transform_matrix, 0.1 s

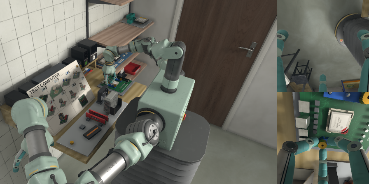R 534 -442 54, 0 0 -100, -92 40 0, 22, tips 0 -19 147, 17 10 146, -16 9 147. L 329 427 307, 0 0 -100, 30 -95 0, 142, tips 0 82 147, 71 -41 147, -71 -41 147. Base. Camera -89 765 1011, 24 -76 -60, -92 -38 12
right matrix: -0.399 -0.917 -0.002 0.534 -0.917 0.399 0.000 -0.442 0.001 0.002 -1.000 0.054; gripper: 0.022; thumb: 0.000 -0.019 0.147; index: 0.017 0.010 0.146; middle: -0.016 0.009 0.147
left matrix: 0.954 0.301 -0.005 0.329 0.301 -0.954 0.000 0.427 -0.004 -0.002 -1.000 0.307; gripper: 0.142; thumb: 0.000 0.082 0.147; index: 0.071 -0.041 0.147; middle: -0.071 -0.041 0.147
base: 0.000 0.000 0.000

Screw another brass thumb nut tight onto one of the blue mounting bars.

right matrix: 0.226 -0.974 0.001 0.534 -0.974 -0.226 0.001 -0.442 -0.001 -0.001 -1.000 0.054; index: 0.017 0.010 0.147
left matrix: 0.954 0.301 -0.005 0.329 0.301 -0.954 -0.001 0.427 -0.005 -0.001 -1.000 0.307
